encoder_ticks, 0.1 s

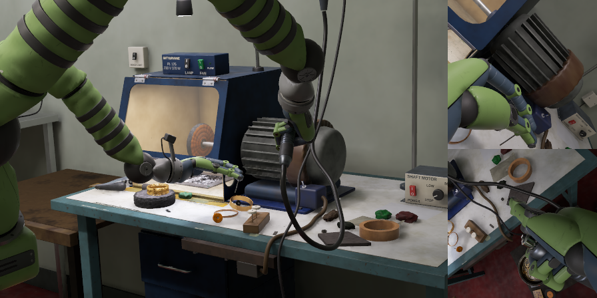R joints 57 23 29 103 12 40 19, 572 -422 270, 4 85 -53, 64 -43 -64, 0, tips 73 113 91, 22 34 57, 5 35 55. L joints -23 80 -13 73 -3 -42 79, 848 -153 120, 45 -86 -25, -87 -48 6, 2, tips 14 -30 147, 22 -43 142, 6 -50 144. Torso joints 492. Camera -623 -1242 565, 78 60 -20, 60 -80 -4
2698,2305,2376,3215,2186,2506,2266,0,73,113,91,22,34,57,5,35,55,1786,2960,1905,2875,2016,1568,2946,2,14,-30,147,22,-43,142,6,-50,144,492

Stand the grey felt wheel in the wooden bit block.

2695,2303,2373,3215,2182,2505,2271,0,73,112,91,22,42,56,5,37,53,1804,3044,1931,2771,1995,1527,2973,0,14,-35,147,23,-43,142,6,-46,142,492
